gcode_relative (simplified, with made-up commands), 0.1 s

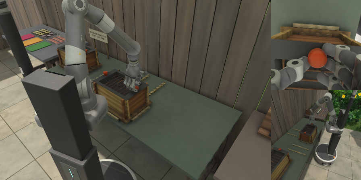R 439 -126 238, 0 0 -100, -96 29 0, 23, tips 0 -22 175, 30 20 178, 0 24 179, -30 14 176. Base. Camera -545 -602 1016, 72 35 -59, 41 -91 -4

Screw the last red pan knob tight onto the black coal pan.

G91 G1 X0.0 Y0.0 Z0.0 A0.0 B0.0 C0.0 S8.1
M100 (thumb) 0.0 -4.3 1.9
M100 (index) 0.0 3.4 0.9
M100 (middle) 0.0 6.1 1.3
